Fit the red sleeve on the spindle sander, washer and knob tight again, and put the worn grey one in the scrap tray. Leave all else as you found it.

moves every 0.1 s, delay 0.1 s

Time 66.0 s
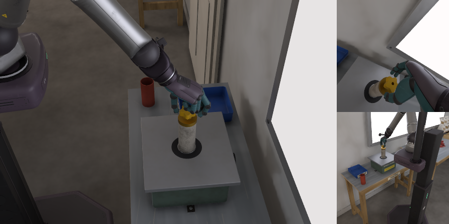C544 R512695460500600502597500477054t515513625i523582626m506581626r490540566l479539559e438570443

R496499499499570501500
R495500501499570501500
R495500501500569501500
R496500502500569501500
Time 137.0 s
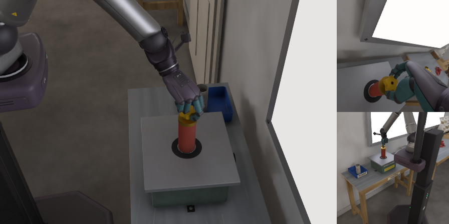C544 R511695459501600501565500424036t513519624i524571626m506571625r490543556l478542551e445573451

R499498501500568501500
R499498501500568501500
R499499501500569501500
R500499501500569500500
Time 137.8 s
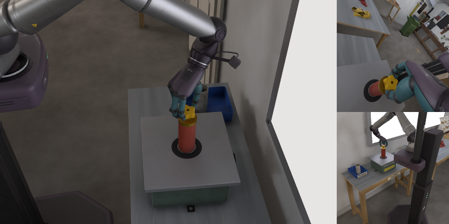C544 R511696459501600500424500435037t515520624i523572626m506571625r490543556l478542551e462592456

R500498499501530500500t501505499i500497499m500498499
R500498499500518500500t500499500i500501500m500501500
Rt500497500i500503500m500503500
Rt501495500i500505500m500505500
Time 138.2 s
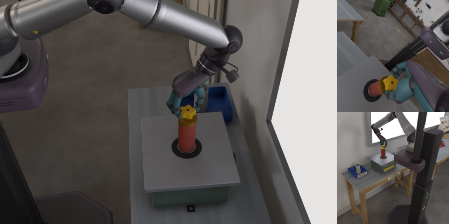C544 R511695459500600500404500472039t514519624i524573626m506573625r490543556l478542551e464598451

Rt501492500i500508500m500509500r500498504l501498502
Rt500495500i500506500m500506500r500499503l500499503
Rt500499500i500503500r500498506l500498506
Rr500499504l500499504
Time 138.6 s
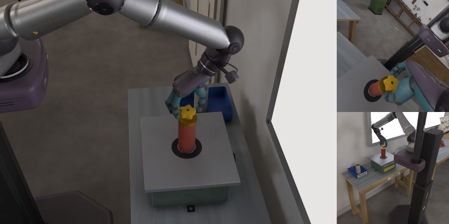C544 R511695459500600500403500474054t515512624i524581626m506581625r490542559l478541553e464598451

R499500500501496500500r500500504
R499500500501490500500r500500502l501500502
R499499500500476500500r500500502
R499499500500457500500r500500502l500500502
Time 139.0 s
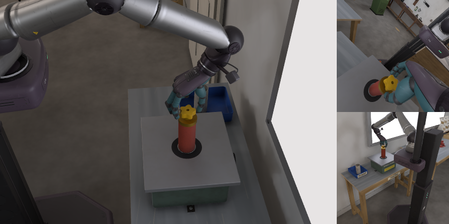C544 R511695459500600500404500472053t515513624i524581626m506581625r490541563l478540557e464598451

R499499501500442500500r500500502
R499499501500433500500r500499501l500500501
R499499500500430500500r500499501
R499499500499429499500
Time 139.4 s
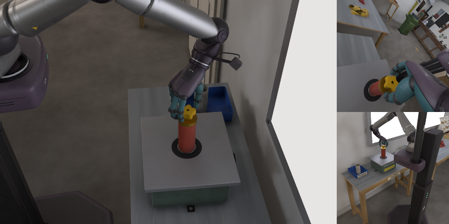C544 R511695459500600501436501424053t515513624i524581626m506581625r490541566l478539559e461591454

R498499500499429499500
R498499500500430499500
R498499500500430500500
R498499500500430500500
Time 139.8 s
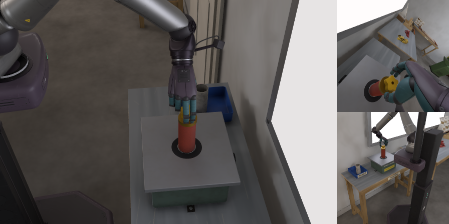C544 R511695459500600500512500401053t515513624i524581626m506581625r490540566l478539559e453580453

R498499500500429499500
R498499500500429499500
R497500500500429500500e473489466
R496500501500430500500
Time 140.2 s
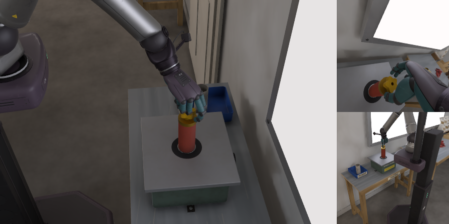C544 R512695459500600500580500441053t515513624i524581626m506581625r490540566l478539559e443572447

R496500500501430500500
R496500499501430500500
R497499498501430500500
R497499497501430500500e501525464
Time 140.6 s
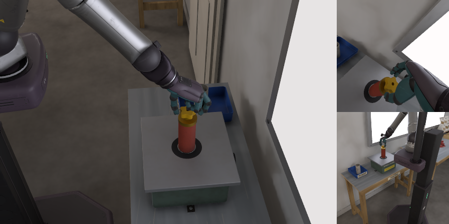C544 R511695460500600500598500518053t515513624i524581626m506581625r490540566l478539559e436572434

R498499496501430499500
R498500497501429499500
R499500497501429500500
R499500497500430500500e534538500
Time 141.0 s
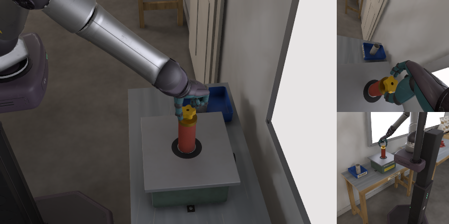C544 R511695460500600500563500578053t515513624i524581626m506581625r490540566l478539559e438581424

R499500498500430501500
R499499499500430501500
R499499499500430501500
R499499499500430501500
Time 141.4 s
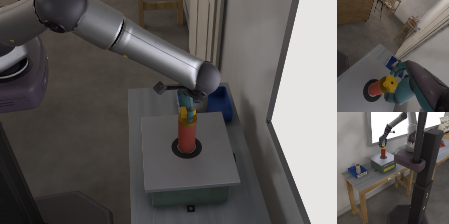C544 R511695460501600500476500597053t515513624i524581626m506581625r490540566l478539559e449593425

R499499499500438501500t500505500i500495500m500495500
R500499500500452501500
R500499500499469501500t500505500i500495500m500495500
R499500500499485500500t500504500i500494500m500495500
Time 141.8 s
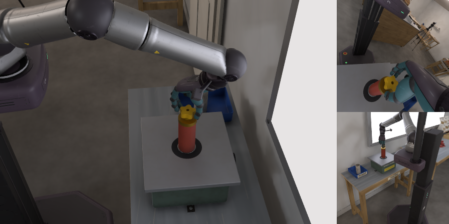C544 R511695459500600501417500556046t515516624i524577626m506577625r490540566l478539559e459602433

R499500500499501500500t500504500i500494500m500495500
R499500500500516500500t500499500i500494500m500495500
R499500500500533500500t500504499i500498499m500498499
R499500500500549500500t501513498i499495499m500496498r500501498l501500498
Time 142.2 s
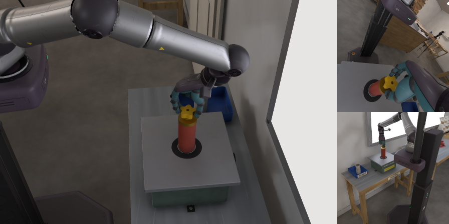C544 R511695459500600500414500551040t515518625i524572626m506573626r490540566l478539559e460602435

R500499500500560500500t502520496i499492498m500492497r500500497
R499499500501566500500t502521496i499490498r500500497l501500497
R499499500501568500500t503521495i498489497m500490497r500500497
R499499500501568500500r500500497l500500498
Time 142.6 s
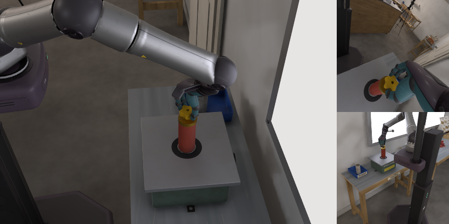C544 R511695459500600500459500591037t515520624i524572625m506572625r490540564l479539557e452596427

R499499500500568500500i498489498r500500497l500500498
R499498500500568500500r500500497l500500498
R499498500500568499500
R499498500500568499500r500501497l500501498
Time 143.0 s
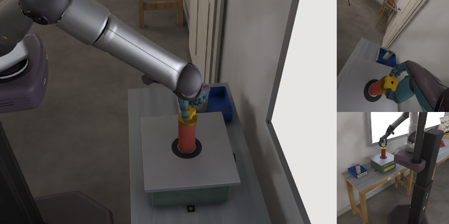C544 R511695459499600500536500593037t515520624i524572625m506572625r490540560l479540554e441585423

R499499500500568499500
R499499500500568500500
R499498500499568500500r499501499l500501498e506477542
R499498500499568500500
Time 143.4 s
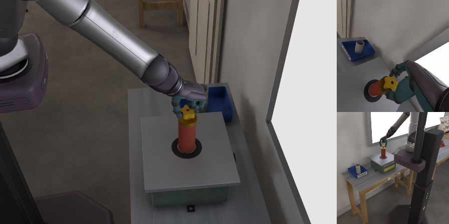C544 R511696459499600501591500540037t515519624i524571626m506571625r490541557l479541552e435575428

R499498500499568500500
R499498500499568500500m499492498r500501499e521496550
R499498500499568500500
R499498500499568501500
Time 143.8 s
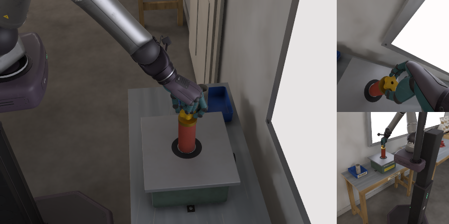C544 R511696459500600502593500463037t515519624i524571626m506571625r490542556l478541551e440570444

R499498500499568501500
R499498501499568502500
R499498501499568501500
R499498501500567501500
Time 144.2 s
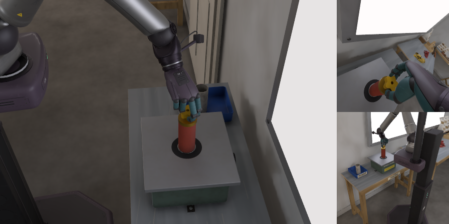C544 R511695459501600501539501408037t516519624i524571626m506571625r490542556l478541551e449575454

R499498501500567501500
R500498500500568501500
R500499500500568501500
R500499500501568501500
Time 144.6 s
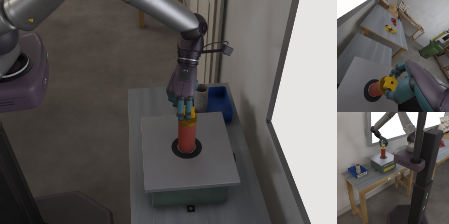C544 R511695459501600500463500407037t516519624i524571626m506571625r490542556l478541551e458586457

R500498500501562500500
R500498500501551500500
R500498500500537500500t501511498i499495499m500496499e506519484
R500498500500522500500t501500500i501500500m500499500
